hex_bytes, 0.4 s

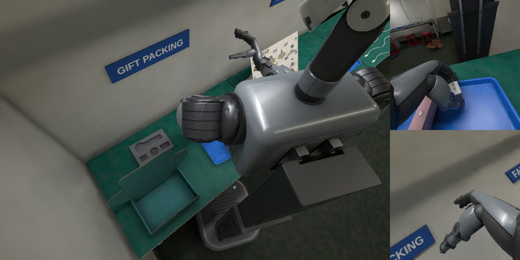R 189 596 781, -96 7 28, 22 -42 88, 96, tips 17 -13 122, 29 106 123, 6 107 125, -18 107 121. L 220 1019 479, -29 91 -30, -73 -1 68, 47, tips 17 -15 124, 26 -79 125, 6 -78 124, -13 -40 67. Base. Camera 1838, 2 87 50, 100 -2 0

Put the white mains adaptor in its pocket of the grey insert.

800800800800800800000800800800800800800800800800800800800800800800800800800A598017C08017EC85280080084D800800800800800800800
